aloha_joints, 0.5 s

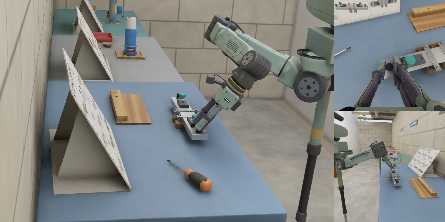R joints 36 111 -78 131 -100 98 110, 647 159 67, 57 -15 -81, -25 -97 0, 16. Torso joints 582. Base. Camera 1055 1682 681, -18 -92 -35, -98 17 7
[0.620, 1.931, -1.363, 2.290, -1.751, 1.715, 1.928, 0.14, 0.582, 0.000, 0.000, 0.000]

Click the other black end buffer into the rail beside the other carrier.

[0.620, 1.929, -1.364, 2.291, -1.753, 1.714, 1.928, 0.22, 0.582, 0.000, 0.000, 0.000]
